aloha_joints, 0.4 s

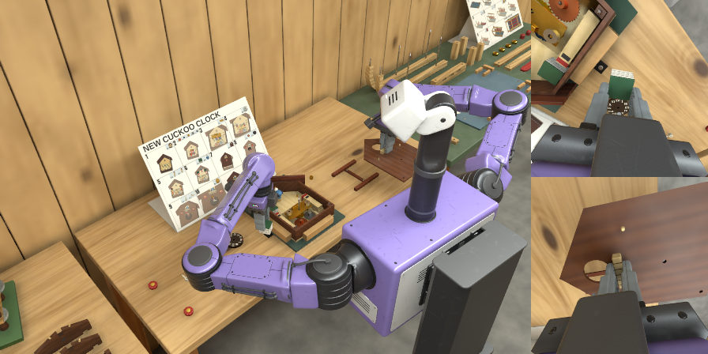R joints 135 66 45 104 75 100 -97, 484 -357 975, 0 0 -100, -99 -12 0, 11. L joints 82 47 102 110 -51 -121 -38, 470 162 948, -1 0 -100, -62 79 1, 32. Torso joints 720. Base. Camera -460 726 2031, 65 -41 -64, -57 -82 -5
[1.437, 0.823, 1.781, 1.912, -0.889, -2.120, -0.669, 0.34, 2.350, 1.148, 0.778, 1.820, 1.307, 1.738, -1.688, 0.12, 0.720, 0.000, 0.000, 0.000]

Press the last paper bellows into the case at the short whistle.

[1.616, 0.435, 1.653, 1.535, -0.836, -2.072, -0.086, 0.31, 2.347, 1.148, 0.778, 1.819, 1.308, 1.735, -1.688, 0.00, 0.721, 0.000, 0.000, 0.000]
